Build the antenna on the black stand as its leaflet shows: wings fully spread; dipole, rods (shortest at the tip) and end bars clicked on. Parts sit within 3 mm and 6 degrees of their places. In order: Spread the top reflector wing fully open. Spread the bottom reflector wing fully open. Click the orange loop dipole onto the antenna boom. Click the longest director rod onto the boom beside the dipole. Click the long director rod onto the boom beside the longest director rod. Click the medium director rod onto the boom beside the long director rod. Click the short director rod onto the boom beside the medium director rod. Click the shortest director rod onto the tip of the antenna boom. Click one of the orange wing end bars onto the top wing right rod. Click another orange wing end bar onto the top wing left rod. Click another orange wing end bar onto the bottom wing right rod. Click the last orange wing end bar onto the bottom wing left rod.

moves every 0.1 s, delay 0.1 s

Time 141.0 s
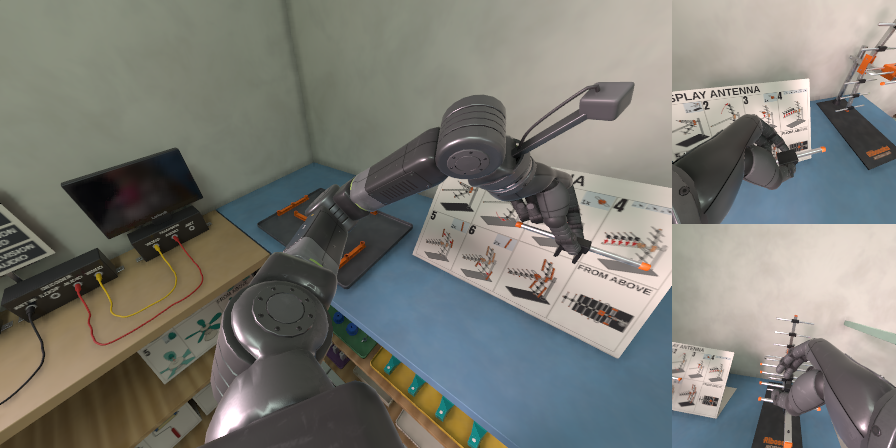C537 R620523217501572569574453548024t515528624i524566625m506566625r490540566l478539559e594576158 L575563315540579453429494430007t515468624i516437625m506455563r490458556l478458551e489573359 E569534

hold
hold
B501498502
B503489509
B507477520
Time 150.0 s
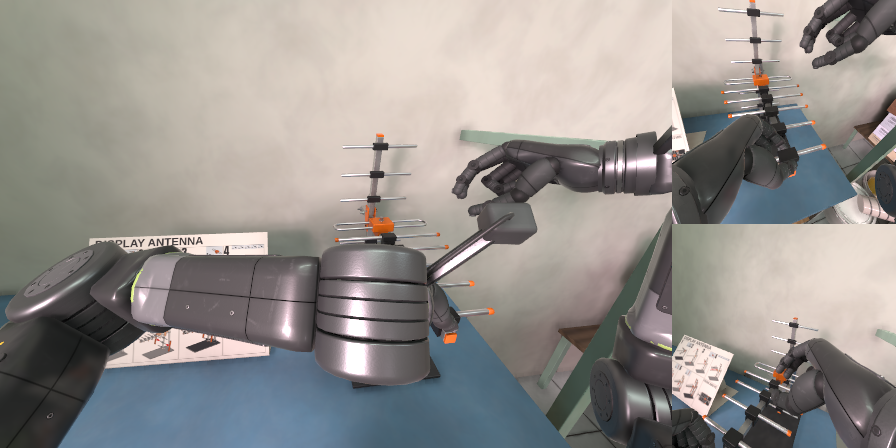C524 R550528338435572523479453586024t515528624i524566625m506566625r490540566l478539559e596581295 L535561312563577511512504401005t518466624i516436625m506456563r490457556l479458551e434544303 E498517

L500500501
L499496501
L499494500
hold
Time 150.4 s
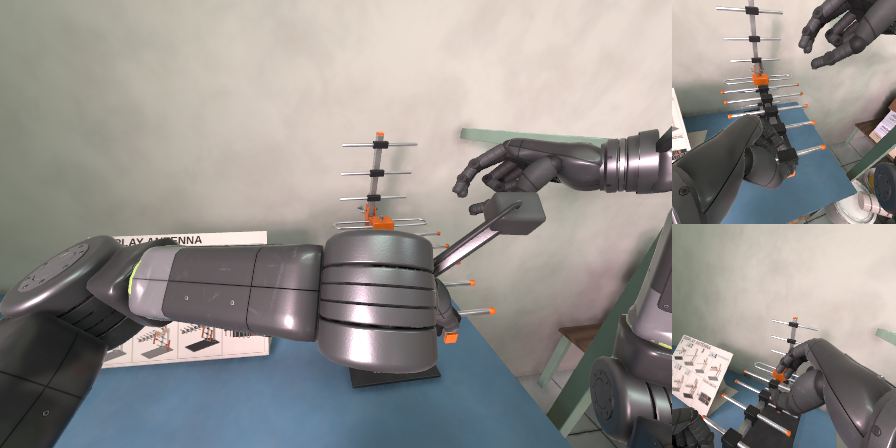C524 R550528337435572523479453586024t515528624i524566625m506566625r490540566l478539559e596581294 L535560311562578509512502401005t516466624i515436625m507456563r489457556l478458551e435543302 E498517

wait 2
L498497500t503476491i504525491
L498498500t500501500i500501500
Li500499500
L499499500t500501500i500498500
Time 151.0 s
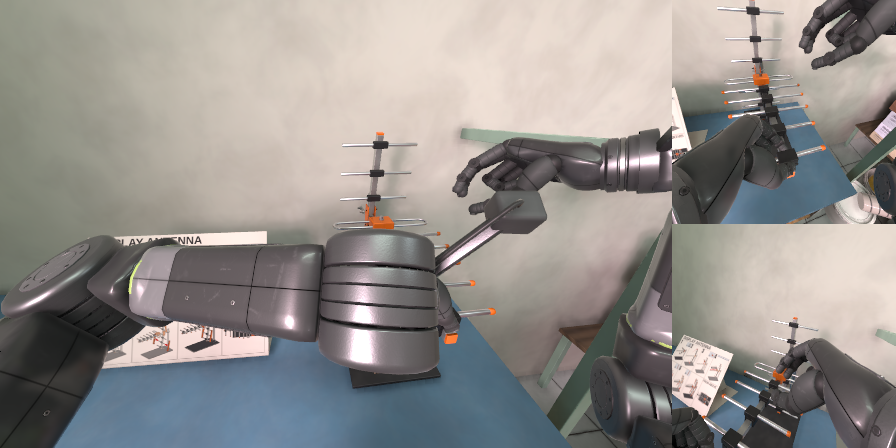C524 R550527337435572523479453586024t515528624i524566625m506566625r490540566l478539559e596581294 L535560311562578510513502401008t516468624i515435625m507456563r489457556l478458551e435543302 E498517

Lt500500499i500498499
L499497499t500501499i500497499
L498487499t500507499i500495500m500501504r500502503l500501503
L499476499t500508500i500497501m500501506r500501503
